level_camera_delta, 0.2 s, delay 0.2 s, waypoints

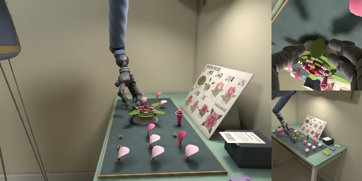R -29 296 946, 19 82 -54, 66 30 69, 43, tips 0 -33 177, 15 32 178, -15 32 178. Base. Camera 1174, 0 23 97, 100 2 0

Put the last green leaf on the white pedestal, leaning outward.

R505517489501499501489t500504499i500497499m500496499 B500500499
